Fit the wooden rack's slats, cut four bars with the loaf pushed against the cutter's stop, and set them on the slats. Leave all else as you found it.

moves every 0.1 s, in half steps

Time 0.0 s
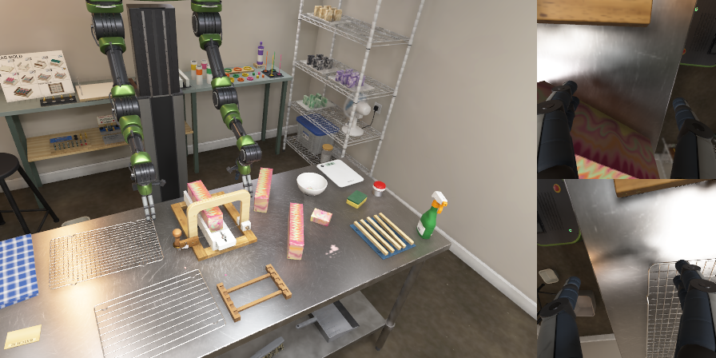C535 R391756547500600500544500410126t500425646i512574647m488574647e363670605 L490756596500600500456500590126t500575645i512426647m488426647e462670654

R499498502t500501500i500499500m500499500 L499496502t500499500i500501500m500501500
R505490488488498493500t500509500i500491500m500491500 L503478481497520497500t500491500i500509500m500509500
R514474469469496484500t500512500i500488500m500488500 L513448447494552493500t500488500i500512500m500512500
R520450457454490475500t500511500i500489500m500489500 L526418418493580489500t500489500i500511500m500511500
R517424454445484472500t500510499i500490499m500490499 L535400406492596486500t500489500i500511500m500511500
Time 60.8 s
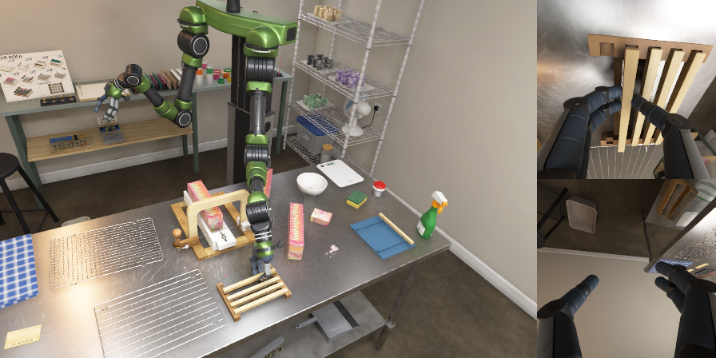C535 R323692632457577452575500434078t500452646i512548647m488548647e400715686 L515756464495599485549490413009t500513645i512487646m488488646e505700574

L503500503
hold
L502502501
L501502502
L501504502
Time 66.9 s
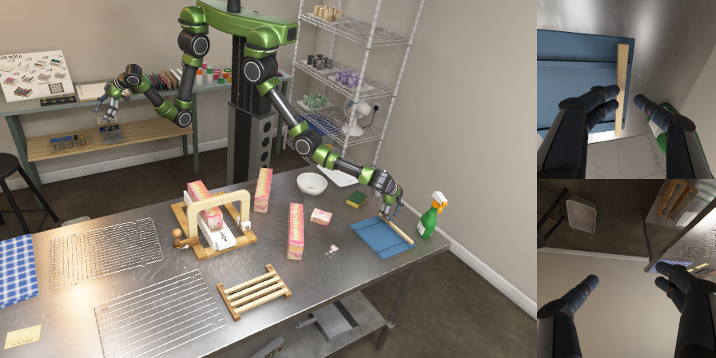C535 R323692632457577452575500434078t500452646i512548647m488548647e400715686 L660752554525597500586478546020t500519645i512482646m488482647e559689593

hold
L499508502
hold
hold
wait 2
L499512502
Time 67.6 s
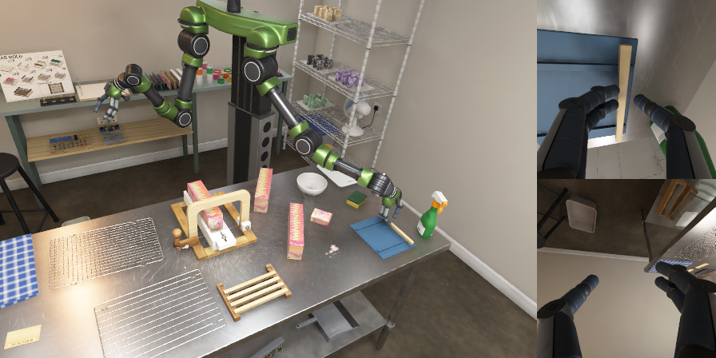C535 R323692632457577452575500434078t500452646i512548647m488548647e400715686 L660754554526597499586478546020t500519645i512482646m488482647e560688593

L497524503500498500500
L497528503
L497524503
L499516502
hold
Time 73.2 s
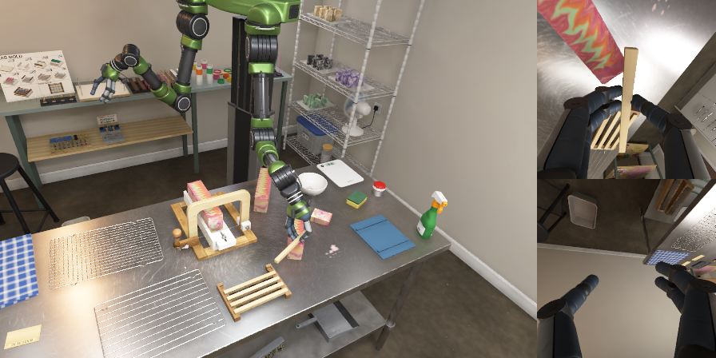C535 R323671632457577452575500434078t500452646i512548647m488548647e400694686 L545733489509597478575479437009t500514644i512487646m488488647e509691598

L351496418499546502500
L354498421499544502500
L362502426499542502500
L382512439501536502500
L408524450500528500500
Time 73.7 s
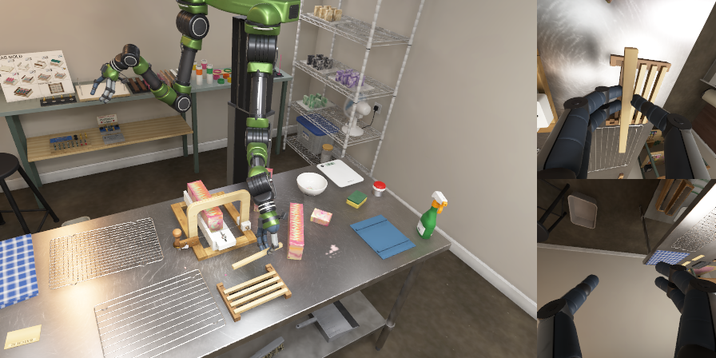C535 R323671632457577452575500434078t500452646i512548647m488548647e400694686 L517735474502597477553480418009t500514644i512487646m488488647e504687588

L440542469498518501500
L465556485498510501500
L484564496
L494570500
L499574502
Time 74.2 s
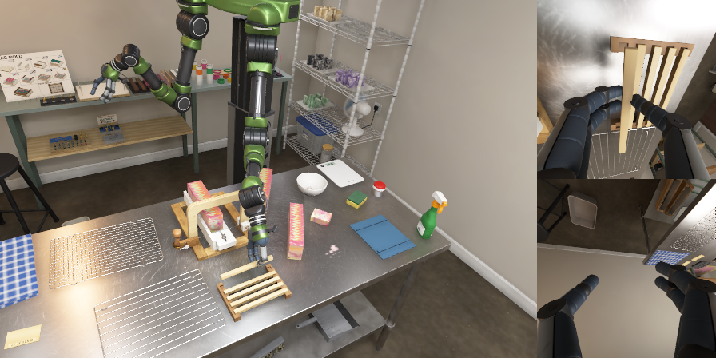C535 R323671632457577452575500434078t500452646i512548647m488548647e400694686 L511745470501597477548479415009t500514644i512487646m488488647e502685584

L499570502
L499550504
hold
Lt500489496i500513495
L501500504
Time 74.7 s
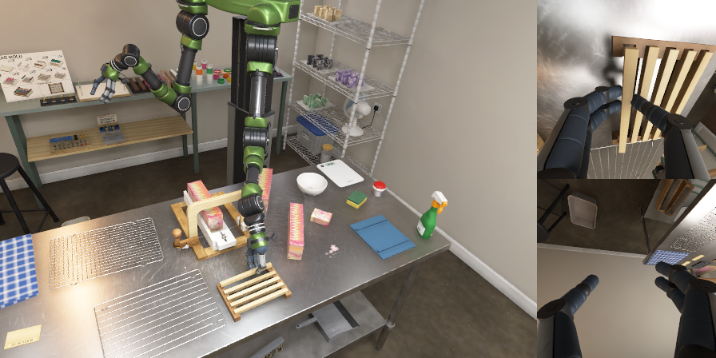C535 R323671632457577452575500434078t500452646i512548647m488548647e400694686 L511755470500597476548479415009t500514644i512488646m488488646e502684583

hold
hold
L501498502
L501502502
L501504502
L501504502
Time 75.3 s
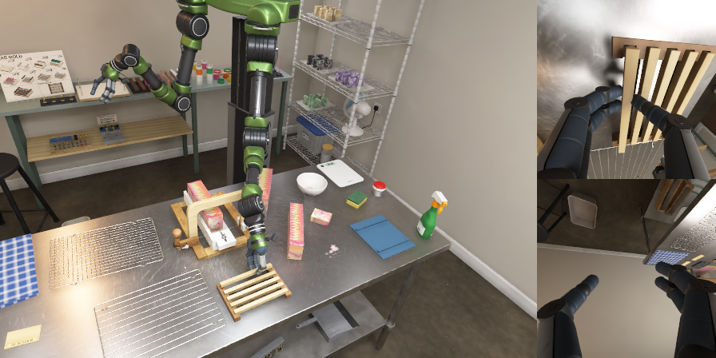C535 R323671632457577452575500434078t500452646i512548647m488548647e400694686 L511756470500597476548479415009t500514644i512488646m488488646e502684582

L501504504
L501506504
L501506504
L501506502t500491497i500509497m500510496
L499504504t500497499i500503499m500503499
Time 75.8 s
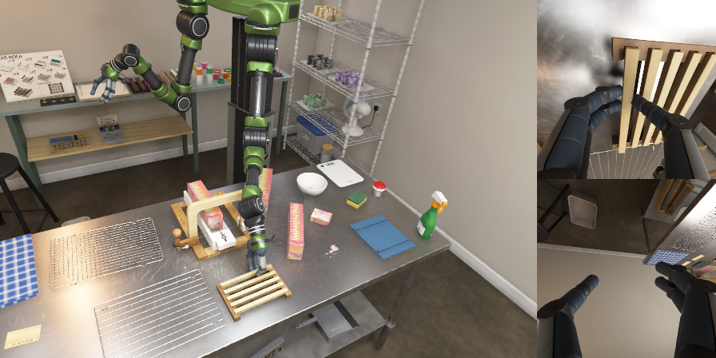C535 R323671632457577452575500434078t500452646i512548647m488548647e400694686 L511758470500597476548479415009t500514644i512488646m488488646e502683582

Lt500501500i500499500m500499500
L498498507t500502500i500498500m500498500
L497494505t500503500i500497500m500497500
L497488505
L499478504
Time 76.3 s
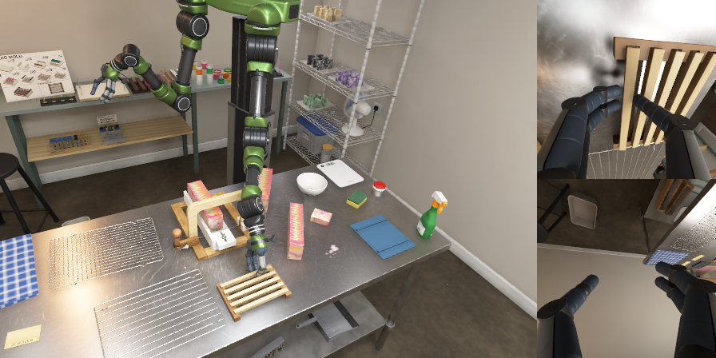C535 R323671632457577452575500434078t500452646i512548647m488548647e400694686 L511757471500597476548479415016t500518645i512484647m488485647e502684582

L501454504i500498500m500497500
L501434504i500498500
L501442502
L499464504t500501501
hold
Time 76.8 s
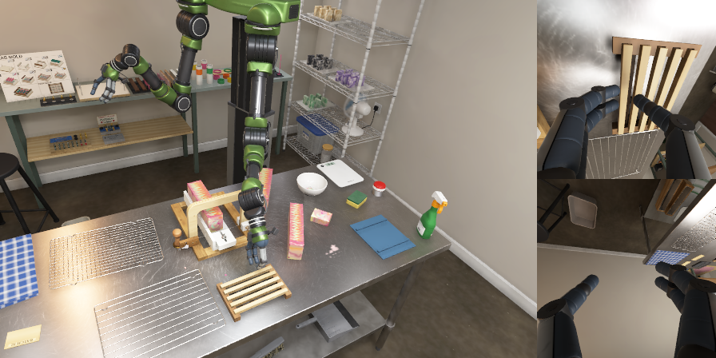C535 R323671632457577452575500434078t500452646i512548647m488548647e400694686 L511748471500597476548479415019t500518645i512482647m488482647e502685585

hold
hold
hold
R479526543504506499500t500502500i500499500m500499500 L499444490501498502500t500508500i500492500m500492500
R458554584506512498500t500506500i500496500m500496500 L495390481499494502500t500516500i500483500m500484500
R448578620508516498500t500502500i500499500m500499500 L479348477496488509500t500519500i500481500m500481500
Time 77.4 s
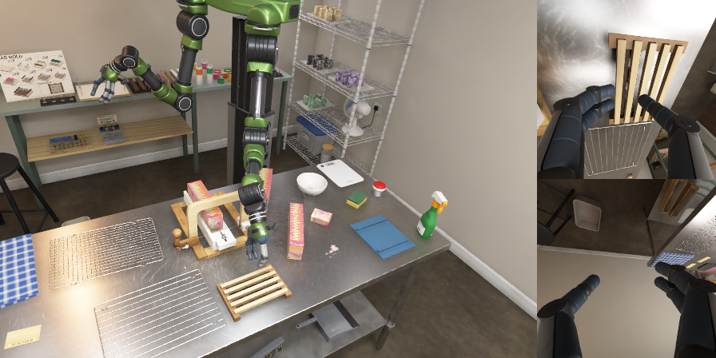C535 R321674637457578454573501432076t500454646i512547647m488547647e402694689 L511742469500597476549479416032t500525646i512476647m488476647e502685584

R449586634508518498500t500499500 L457340487494482516500
R457588640507518496500 L430346500490476525500
R468588641507520496500 L406360511489472534500
R481588642507520494500 L385382519487466543500
R491590643505520495500 L372398524486460549500
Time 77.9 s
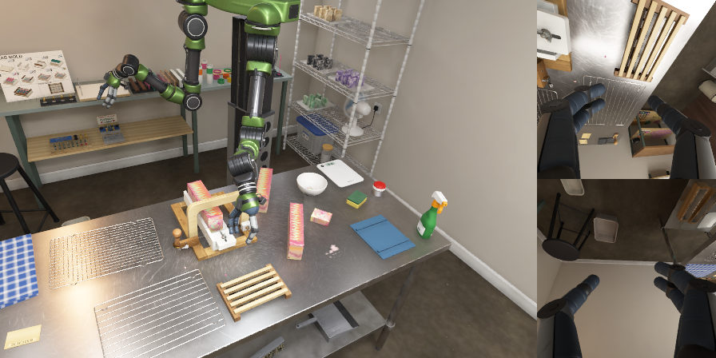C535 R312692664454581464564503424076t500453646i512546647m488546647e413697701 L496712468487594469566484426059t500539646i512463647m488463647e498684582

R504590644505522495500 L361414529484454556500
R516590643502522493500 L358424534481448561500
R529592639500524494500 L362436535480444563500
R538586631498522494500 L371446535480442565500
R531562593499516496500 L383456536480440563500
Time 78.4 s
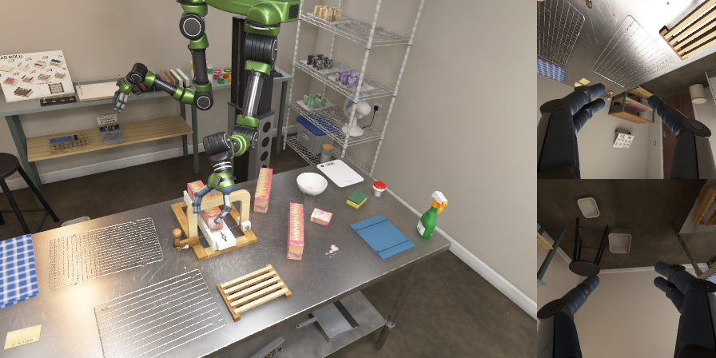C535 R315711693453583471552500415076t500453646i512546647m488546647e430696705 L467696474466578448589510456059t500539646i512463647m488463647e490686587

L395460535478438564500
R507512519 L410466537477436562500
L421472538475436561500
L437474542474436559500
L449476547474436557500
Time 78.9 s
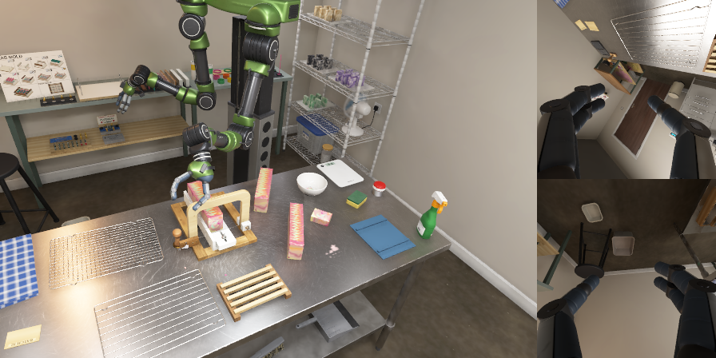C535 R317715699453584473549500413076t500453646i512546647m488546647e434696705 L447689481468549419587549495059t500539646i512463647m488463647e485689596

L462478552472436557500
L474482557472436555500
L484488562472438555500
L491492567469438554500
L499498573469438554500
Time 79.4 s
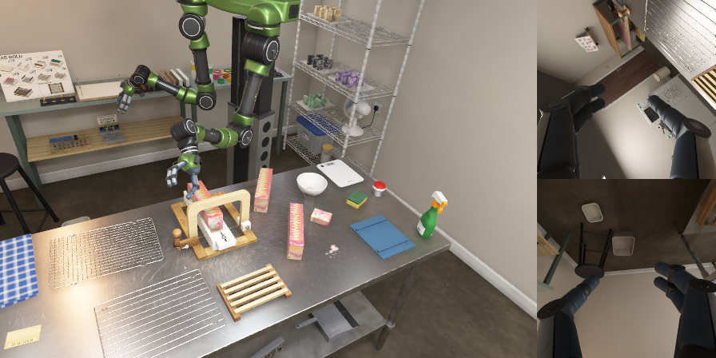C535 R317715699453584473549500413076t500453646i512546647m488546647e434696705 L443685493495523403559579515059t500539646i512463647m488463647e484692607

L507504579467438553500
L515514587467438553500
L519528592465440553500
L523548599465440553500
L527574600464444551500
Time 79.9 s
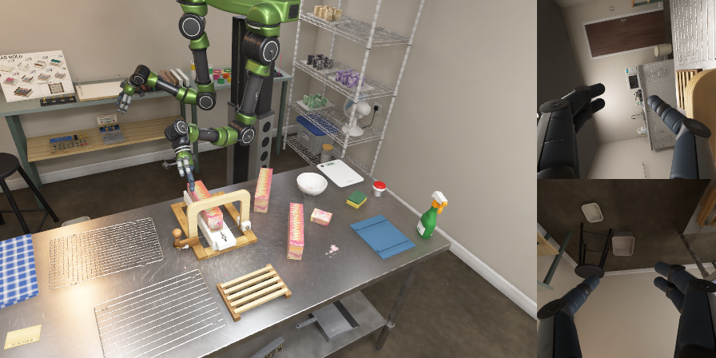C535 R317715699453584473549500413076t500453646i512546647m488546647e434696705 L445689509528506404523596513059t500539646i512463647m488462647e486695616

L527606590470454543500
L526624572478466533500
L519600547487480520500
L513558524
L506522509497496505500
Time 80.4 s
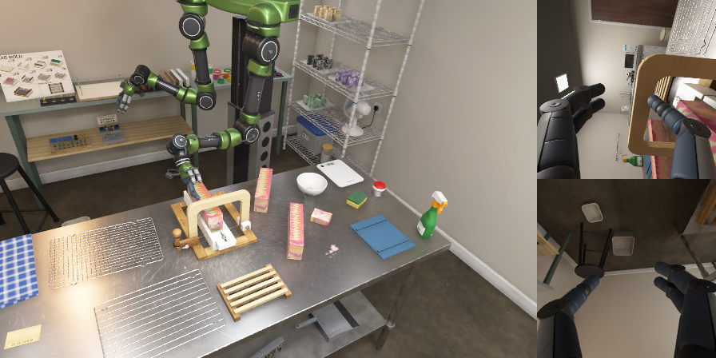C535 R317715699453584473549500413076t500453646i512546647m488546647e433696705 L450709522549500413500600500059t500539646i512463647m488462647e491696623

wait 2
L502498501
hold
L501498502
B500500501
L498498501 B500499502
L496498501500502500500 B501499503
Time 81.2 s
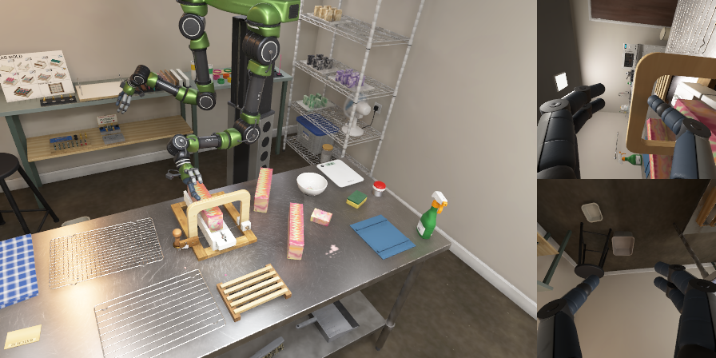C535 R317715699453584473549500413076t500453646i512546647m488546647e433696705 L450709523550500413500600500059t500539646i512463647m488462647e491696623

L494498502 B501499503
L494500502 B501499504
L494500502500502500500 B500498504
L492498502 B500498505
L490498503500504500500 B501498506
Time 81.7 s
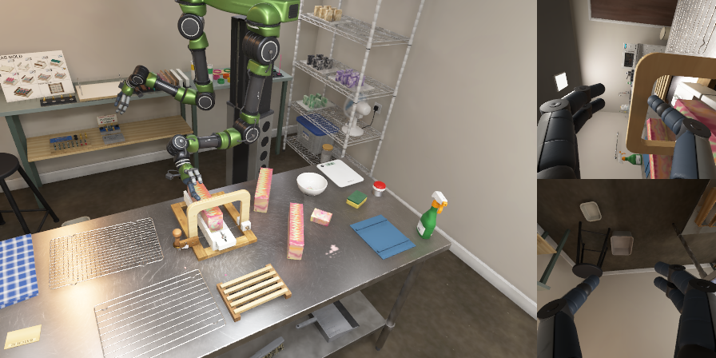C535 R316715697453584473550500414076t500453646i512546647m488546647e432696705 L450709523550500413500600500059t500539646i512463647m488462647e491696624

L490498503 B501498507
L488500501500504500500 B501498507
L488500501500504500500 B501498507
L486498504500504500500 B502497508
L486498504500504500500 B501497509
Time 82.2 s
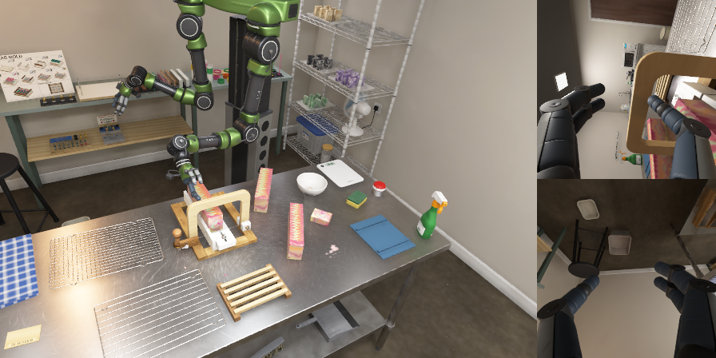C535 R314715693454584471553500415076t500453646i512546647m488546647e430696704 L451709522550500413500600500059t500539646i512463647m488462647e491696624

L485498504500506500500 B501497509
L482498503 B501497509
L482498503501506502500 B502496510
L480500503501506502500 B502496511
L478500504500506500500 B502496512
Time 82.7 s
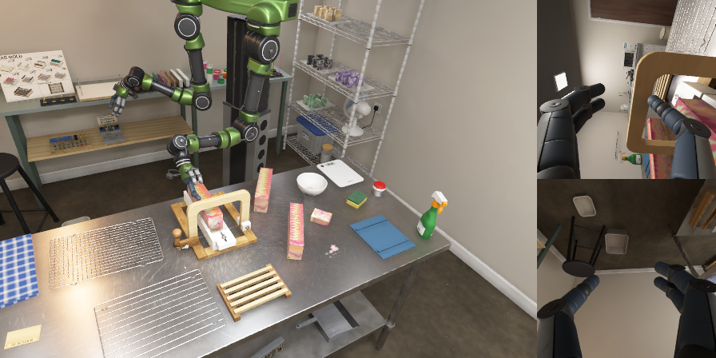C535 R312715687455584470556500417076t500453646i512546647m488546647e428696703 L451709523550501413500600500059t500539646i512463647m488462647e490696625

L478500504500506500500 B502496512
L478498504500506500500 B502496513
L476498504500508500500 B502496513
L474498505500508500500 B502496514
L474500503500508500500 B502495514
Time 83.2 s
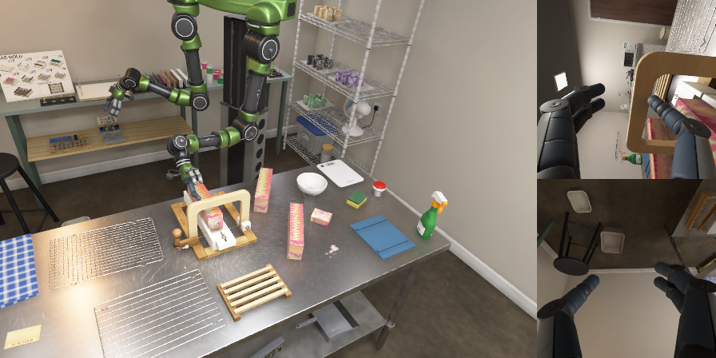C535 R309715680456584467560500420076t500453646i512546647m488546647e424696701 L451709523550500413500600500059t500539646i512463647m488462647e489696626

L472500503500508500500 B502495515
L470500504500508500500 B502495515
L470498504500508500500 B503495516
L470498504500510500500 B503494516
L470498504500510500500 B503494517
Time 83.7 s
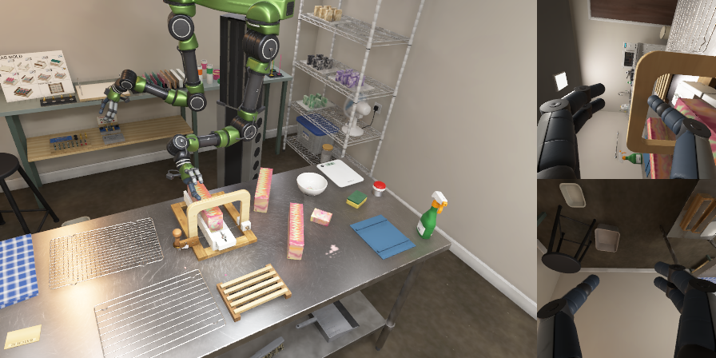C535 R307715671458584465565500424076t500453646i512546647m488546647e420696699 L451709523550500413500600501059t500539646i512463647m488462647e488695628

L468500505500510500500 B502494517
L466498505498510501500 B503494518
L466498505498510501500 B503494518
L464498506500510500500 B503494519
L464500506501510502500 B503494519
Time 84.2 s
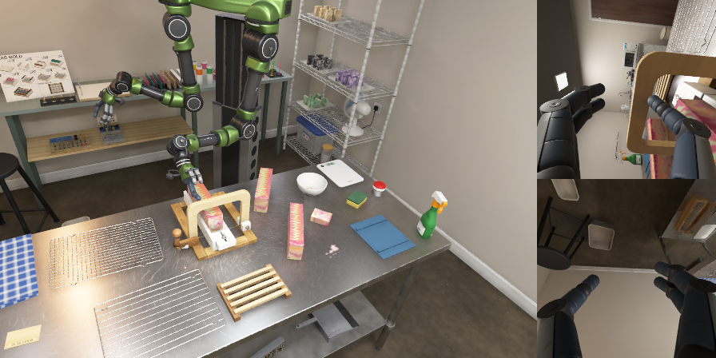C535 R305715662461584462569500428076t500453646i512546647m488546647e416696696 L451709523550500413500600500059t500539646i512463647m488462647e487695629

L464500506501510502500 B503494520
L462500506500510500500 B503493520
L462498506500510500500 B503493520
L460498507500512500500 B503493520
L458498505500512500500 B503493521
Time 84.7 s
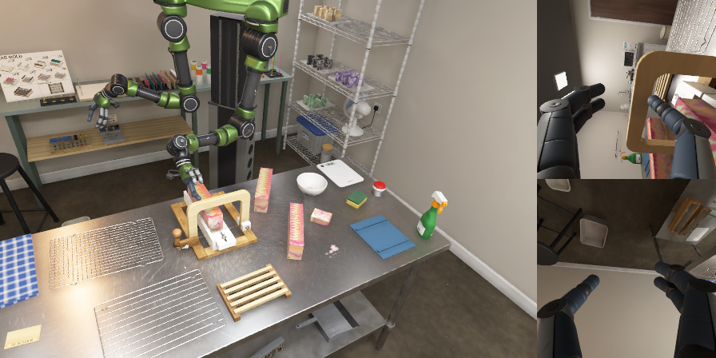C535 R303715649464584459575500434076t500453646i512546647m488546647e411696693 L451709523550500413500600500059t500539646i512463647m488462647e485695631

L460500505500512500500 B503493522
L460498505500512500500 B504493522
L458500505500512500500 B504493522
L458500505500512500500 B504493522
L456500506500512500500 B503492523
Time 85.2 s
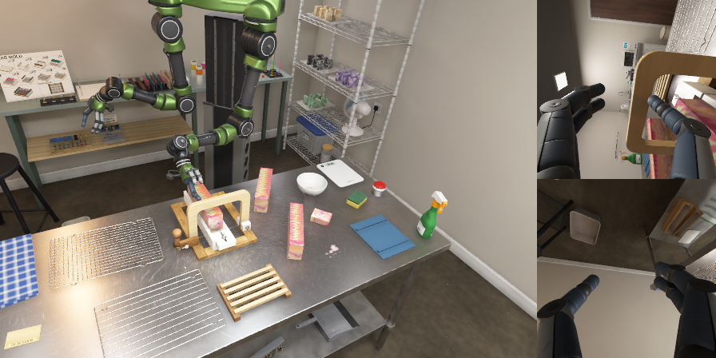C535 R302715636468584456580500440076t500453646i512546647m488546647e406696689 L451709522550500413500600500059t500539646i512463647m488462647e483694633

L456498508500512500500 B503492523
L456496508500512500500 B504492523
L455496508500514500500 B504492523
L454498506500514500500 B504492524
L454500506500514500500 B504492524
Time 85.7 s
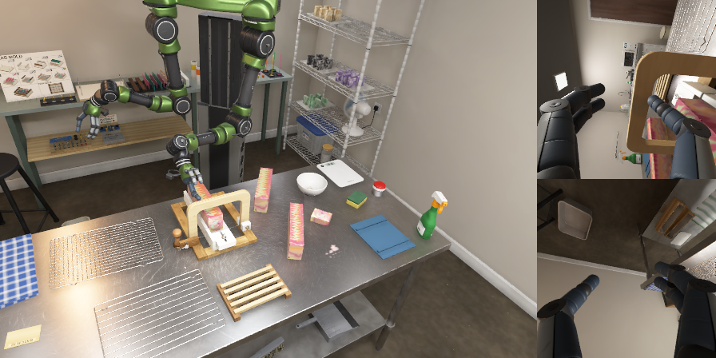C535 R302715622472584454585500448076t500453646i512546647m488546647e401696684 L451709523550500413500600500059t500539646i512463647m488462647e481694635

L454500506500512500500 B504492524
L454500506500512500500 B503492525
L454498506500514500500 B503492525
L453498509499514502500 B504492525
L453498509499514502500 B504492525
